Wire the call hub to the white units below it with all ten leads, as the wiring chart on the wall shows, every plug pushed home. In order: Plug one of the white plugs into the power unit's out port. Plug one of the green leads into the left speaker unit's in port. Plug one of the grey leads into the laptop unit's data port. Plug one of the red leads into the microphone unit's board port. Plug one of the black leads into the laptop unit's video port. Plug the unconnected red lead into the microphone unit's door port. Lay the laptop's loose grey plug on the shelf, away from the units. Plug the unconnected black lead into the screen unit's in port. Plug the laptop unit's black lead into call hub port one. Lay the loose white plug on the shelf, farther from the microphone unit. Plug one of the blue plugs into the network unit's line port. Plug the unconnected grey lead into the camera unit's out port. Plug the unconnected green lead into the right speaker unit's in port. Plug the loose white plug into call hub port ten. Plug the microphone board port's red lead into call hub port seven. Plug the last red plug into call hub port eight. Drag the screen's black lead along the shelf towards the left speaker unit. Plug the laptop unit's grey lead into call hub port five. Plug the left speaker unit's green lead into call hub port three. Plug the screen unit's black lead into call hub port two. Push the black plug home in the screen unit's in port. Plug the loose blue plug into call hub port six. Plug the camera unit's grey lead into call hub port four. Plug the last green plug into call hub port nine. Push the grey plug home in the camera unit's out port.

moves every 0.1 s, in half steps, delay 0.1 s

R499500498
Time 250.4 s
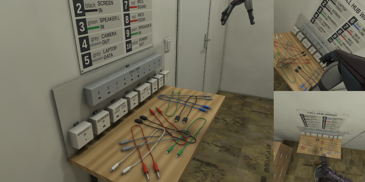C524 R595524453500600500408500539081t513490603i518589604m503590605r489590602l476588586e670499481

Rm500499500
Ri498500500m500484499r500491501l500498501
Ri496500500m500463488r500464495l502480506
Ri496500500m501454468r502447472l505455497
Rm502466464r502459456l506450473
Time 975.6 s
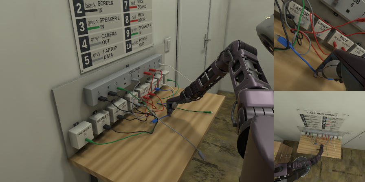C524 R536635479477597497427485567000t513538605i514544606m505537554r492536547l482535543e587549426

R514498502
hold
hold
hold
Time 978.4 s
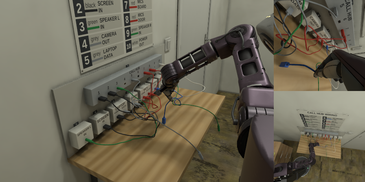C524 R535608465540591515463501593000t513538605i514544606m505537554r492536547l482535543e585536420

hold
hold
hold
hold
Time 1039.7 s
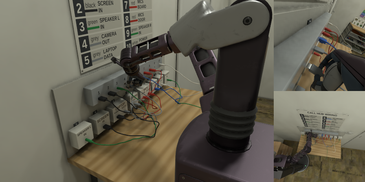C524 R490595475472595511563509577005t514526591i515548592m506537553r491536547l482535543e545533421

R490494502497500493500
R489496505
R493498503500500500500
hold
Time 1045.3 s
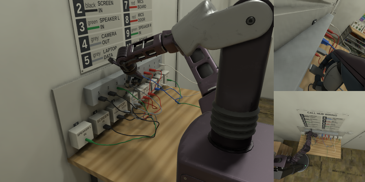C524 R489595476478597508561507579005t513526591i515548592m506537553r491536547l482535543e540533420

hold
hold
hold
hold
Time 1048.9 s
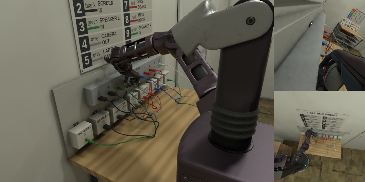C524 R487594477483597515574502568003t507528589i515549593m506537553r491536547l482535543e532534419

R492500502512500492500
R492500502512500492500
R492502502512500492500
R493502503514500491500e489506501
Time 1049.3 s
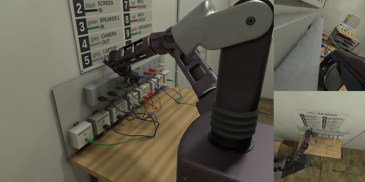C524 R488594477488597522574494567002t507528589i515549593m506537553r491536547l482535543e530534418

R491502504512500492500e494512505
R491502504504500498500
R490502502495500504500
R490502502490500507500
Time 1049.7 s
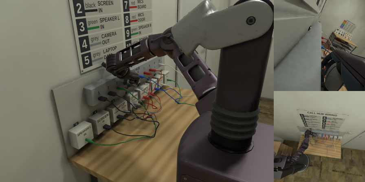C524 R488594478493595529573486566002t507529588i515549593m506537553r491536547l482535543e529535418

R490504502488500508500
R486502504492502506500
R483502506
R477502507498502501500
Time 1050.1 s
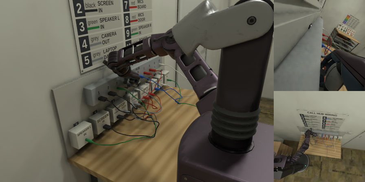C524 R487594478488597523574493567002t507529588i515549593m506537553r491536547l482535543e531535419

R475500508498502501500
hold
R478500506500500500500
hold
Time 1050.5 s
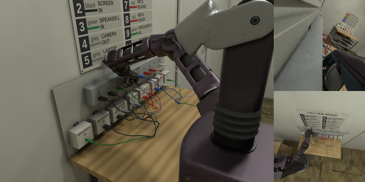C524 R487594478488597522576495565002t505529588i515549593m506537553r491536547l482535543e529536419

hold
R480500505
hold
hold
R491500500497492504500
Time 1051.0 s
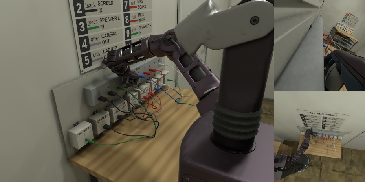C524 R486594478488597522576494565001t505529588i515549593m506537553r491536547l482535543e528537419

R499500494492484506500
R507500488490480507500
R514502482487480506500
R519500480487480506500
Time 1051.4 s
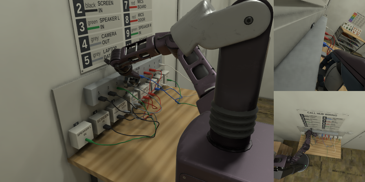C524 R487594477482597517569500572003t509528589i515549593m506537553r491536547l482535543e535535420

R521500479489480505500t506522486
R517498485494486505500
R508498494
hold
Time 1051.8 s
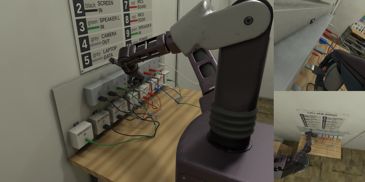C524 R490594474478597509561507579003t509528589i515549594m506537553r491536547l482535543e544534421

Rt508521488i507473477
hold
hold
hold
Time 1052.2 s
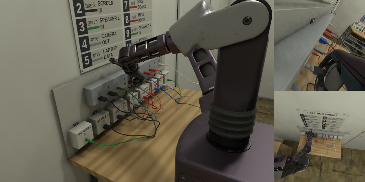C524 R490595474478597508560507579002t508529588i515549594m506537553r491536547l482535543e545534421

Rt508520489
R510500493503500501500
R531502485507500501500e531484492
R557506475512500503500t510520489e557478489
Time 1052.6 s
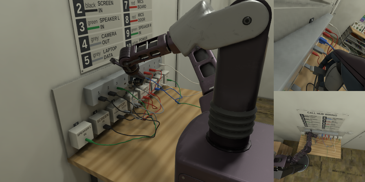C524 R491595474478597509560507580002t507529588i515549594m506537553r491536547l482535543e546534421

R576512468515502504500e578482487
R586524466514502507500e579484485
R585538469512504507500e574494487
R582546472510506506500e571510495
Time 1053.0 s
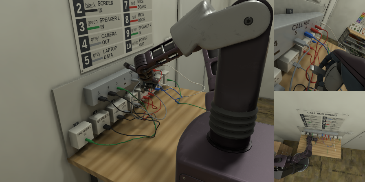C524 R504598469475595518561501579002t509529588i515549594m506537553r491536547l482535543e559530419

R577554475508508507500e570526502
R569560478506508508500
R564568481506508508500
R557574484508506507500
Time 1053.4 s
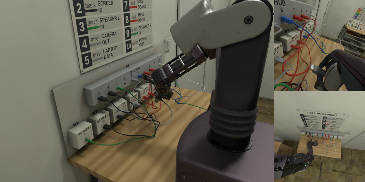C524 R522610464469592526565500576003t510529588i515550594m506537553r491536547l482535543e573534418

R551580487509506509500
R544584490509504509500
R536586492506504508500
R526576494504504505500
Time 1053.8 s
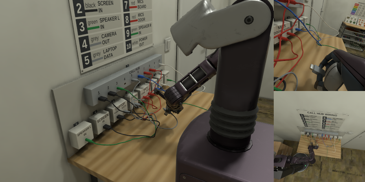C524 R531624462465588531567500574003t510528588i515550594m506537553r491536547l482535543e581544421

R514558496504502503500
R505538497
R501526497
R501520497
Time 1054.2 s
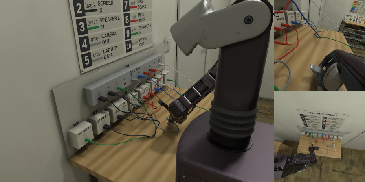C524 R534637462463587534568500573003t511528588i515550594m506537553r491536547l482535543e584556424

R499518498
R499516498
R499518498
R500514500
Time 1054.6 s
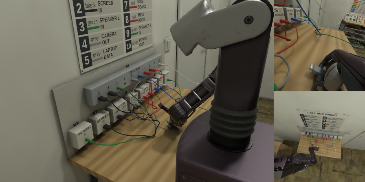C524 R534641462463587534568500573003t511528588i515550594m506537553r491536547l482535543e585560424

hold
R499502498
hold
hold
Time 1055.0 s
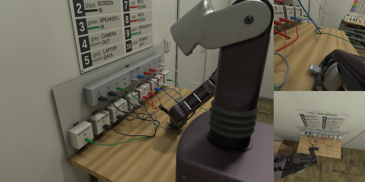C524 R535642462463587534568500573003t511528588i515550594m506537553r491536547l482535543e585563424

Rt502511495i503483490
Rt500500501i500499500
Rt500498500i500502500
Rt500495501i499504499
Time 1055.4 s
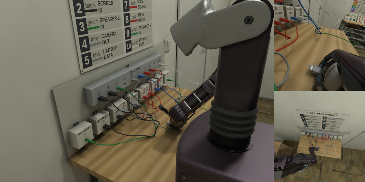C524 R535642462463587534568500573004t511528588i515550595m506537553r491536547l482535543e585563424

Rt500495500i499503499
hold
Rt500499499i500503500
hold
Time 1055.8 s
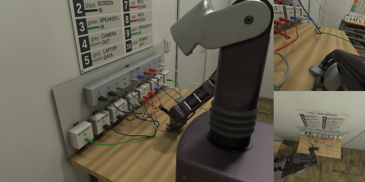C524 R535643462463587534568500573011t511522589i514553593m506537553r491536547l482535543e585563424

Ri500502501
Rt504502502i500501498m500499509r500498508l501498507
Rt503500502i500497498
Rt503502501i501494497m500500504r500499504l500499503
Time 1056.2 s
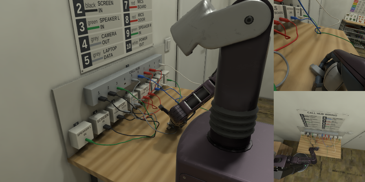C524 R535643462463587534568500573011t513523589i515555592m506536558r491534551l482533546e585563424

Rt501503499i501492497m500500498r500500498l500500498
Rt501504499
Rt500502499i500497500m500500497r500500498
Ri500498501r500501498l501501499
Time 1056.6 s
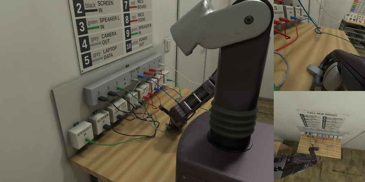C524 R535643462463587534568500573007t514524590i515550591m506536558r491534551l482533546e585563424

Ri500498500m500501499l500501499
R497498499t500501500
hold
R497500499t500500499i500498499m500500501r500500501l500500501
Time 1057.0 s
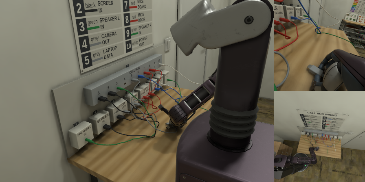C524 R534643462463587534568500573008t514524590i515551592m506537556r491535550l482534545e585563424

Rt500500499r500500502
Ri500499499m500500502l501500502
Rt500499500r500500502
R497500499500502500500i500499500e496498502
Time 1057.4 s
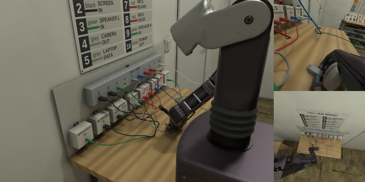C524 R534643462463587534568500573008t514523590i515551592m506537558r491535552l482534547e586563424

R497500499500508500500t500501500m500500499r500500499l500500499e493510503
R497500499500514500500t500499500i500501500e497520504
R497500499500516500500t500498500i500503500
R500502500500516500500e501532502
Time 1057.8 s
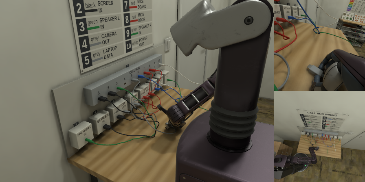C524 R534643462466587536572500569010t514522590i515552592m506537557r491535551l482534546e585565425

R500502500502512499500
R499500498i499503500m500500501r500500501l500500501
Rt500501500
Ri499503500
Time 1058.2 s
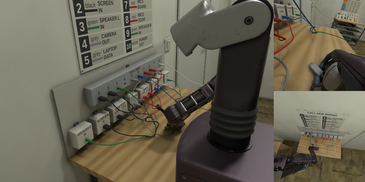C524 R534643462468587539577500564013t514521590i515555592m506537558r492535552l482534547e586570425

hold
hold
Ri500501500
R500498500500506500500t500502499i500498499m499500504r500499503l501499503e486478507
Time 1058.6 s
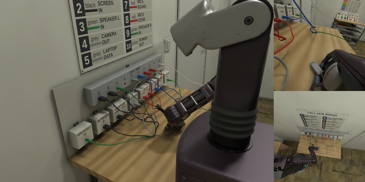C524 R534643462468587539577500564013t514522590i514557591m506537558r492535552l482534547e586570425

R500498500498516501500t500507498i501493497m500500502r500499501l501500501e459456515
R497500499498526501500t501509498i502491497m500500498r500500498l500500498e439454520
R496500500497530499500t501505499i501495499m500500497l501500498e433464518
R497500499497528499500t501504499m500500497l500500498e438470514
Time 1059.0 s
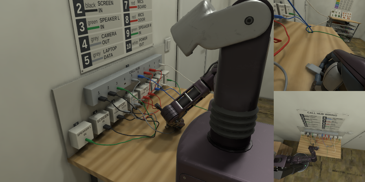C524 R535643462473587542584500554006t514526589i515552590m505537559r492534552l482533547e579564428

R499498498497528499500t501503499m500500497r500500498l500501498e443470510
R499498498497528499500t500501500i500499500e444474507
R498500501497530499500r500501498e447474505
R498500501497530499500r500501500e446478503
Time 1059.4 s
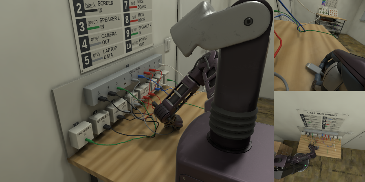C524 R535643463482588545593501536007t514526590i515553591m505537555r492534550l482534545e567558430

R500500500497530499500i500498500m500500501e445482502
R499498498497522499500l500500501
Ri500499500m500500502r500500501
R500500500500504500500m500500502l500499501
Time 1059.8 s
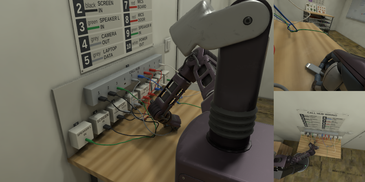C524 R535643463490588546598501519007t514526590i515553591m505537556r492535550l482534545e557554430

Rt501501500m500500502r500499502l501499502
Rm500500502
Ri499500500m500500501l500500501
Rt500501500i500499500m500500499r500500499l500500499
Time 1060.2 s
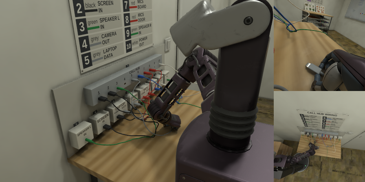C524 R535643463491588546598501518007t515525590i515553591m505537559r492534552l482533547e556555430

Rt499499500i500501500
Rt499497500i500503500l500500499
Rr500501499
Rr500501500
hold
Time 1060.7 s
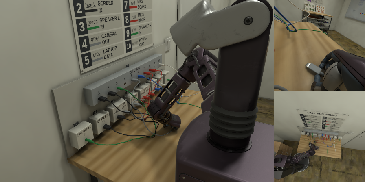C524 R535643463491588546598501518010t514524590i515555591m505537557r492534551l482533546e556555430

Rt500499500
Re493496499
R501498502500502500500t500499500
R501498506499506498500e484492499
R502498508501508497500i500501500m500500501r500499501l500500501e479492499
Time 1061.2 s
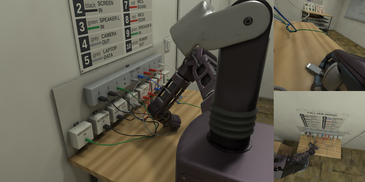C524 R535643464491588546599501517012t514522590i515556591m505537557r492535551l482533546e555554430

R501498506502508499500m500500503r500500502e477492498
Rt500500501m500500504r500500502l500500503
R500498500500502500500r500500502l501499502
Rl500500501
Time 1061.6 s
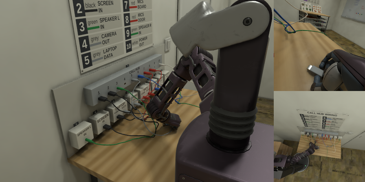C524 R535643465494588547599500513012t514522590i515557591m505537561r492535553l482533548e552552430

Rr500500501l500500501
Rr500499501l500500501
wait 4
Rt500505500i500496501m500500501r500500501
hold
Ri500495500
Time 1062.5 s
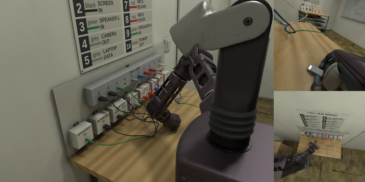C524 R535643465494588547599500513011t514523591i515556591m505537562r492534555l482533550e552552430

Ri500495500
Rt500502498i501495497
Rt502512493i503487492m500500498r500500498l500501498
Rt503519488i504482487m500500497l501500498
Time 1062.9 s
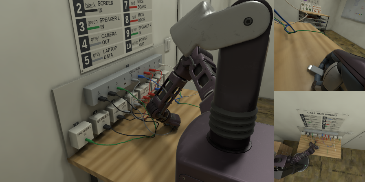C524 R535643465494588547599500513006t514525590i515551591m505537562r492534556l482533550e552552430

Rt502515493i502486492r500500497l501501498
R501498497t501509496i500490495m500500497l501501498
Ri501491495r500500498
Rm500500497r500500498l500500498
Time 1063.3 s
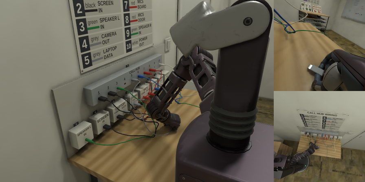C524 R535643465494588547599500513006t515526590i515551592m505537558r492534552l483534547e552552430

Rr500500498l500500498
R499488498e496490497
R499468498m500500498r500500498l500500498e496470491
R495444498500496500500e488442479
R490422498500490500500e493426470
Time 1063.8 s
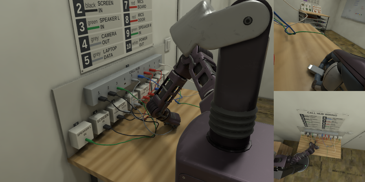C524 R535641465494588547599500513006t515526590i515551591m506537556r492534550l482534544e551550429

R482416500500482500500t501510495i502490494m500501498r500501499l500501499e507428468
R475426499500472500500t501509496i502491495
R469438499499466498500t501512494i502489493
R465442501499462498500t501509495i502491495r499501499
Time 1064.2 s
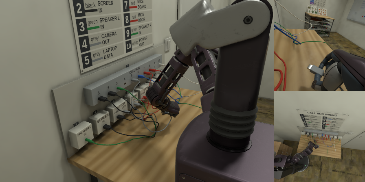C524 R532625465488588545597500525006t515526590i515551591m506538553r492534548l482535543e552536423

R465444501499462498500e534472479
R465444501500462500500
R462444500500462500500t501509496r500501499
R457440503499462498500
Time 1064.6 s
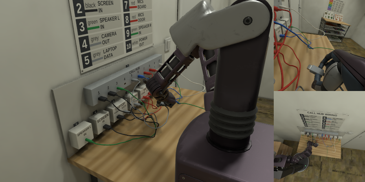C524 R526616465479589541589500546006t515526590i516551591m506538553r491535547l482535543e558529418

R449438504499464498500e531492490
R437436508497464499500t501511496i501489495e524498495
R432438510497466499500e507496497
R426440511498468496500e489494496
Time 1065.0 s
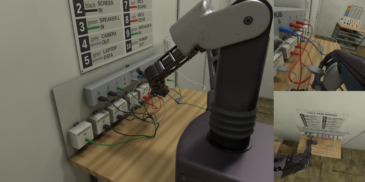C524 R514602466469590532572500570006t515526590i515551591m506538553r492536547l482535543e563526415

R431446508498472496500t502514493i503487492
R444456507499478498500t502516491i503485490e487502502
R464470504500486500500t503519490i504483489e496506506
R485486501t502514493i503486492m500500499r500501499
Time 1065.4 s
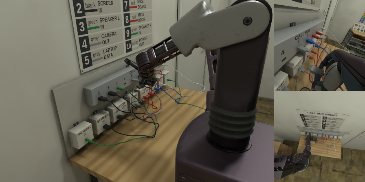C524 R501591469466591524557500582006t515526590i515551592m506538553r492536547l482535543e560525415

Rt502511495i502489494
hold
Ri502489494
hold
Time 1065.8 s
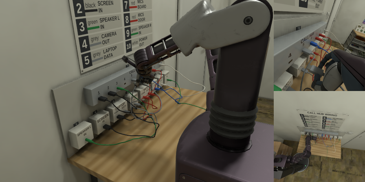C524 R499590469465591523554500584006t515526590i516551592m506538552r492537546l482535543e560525415

hold
hold
hold
R482508509501498502500
